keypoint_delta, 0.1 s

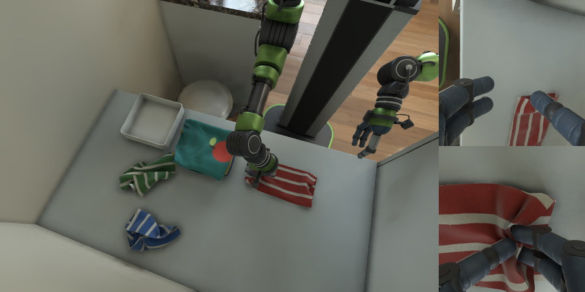R 102 809 218, -1 100 0, -95 -1 31, 0, tips 0 -4 140, 12 8 144, -12 8 144. L 413 704 267, -12 91 -41, -25 -42 -87, 36, tips 0 27 146, 12 -26 146, -12 -26 147. Base. Camera 831, -5 93 37, 100 5 0

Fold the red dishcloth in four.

R513478495491500503491498503t500517491i500482492m500483492 L500500500499498496501502504t500500500i500500500m500500500 B500500500
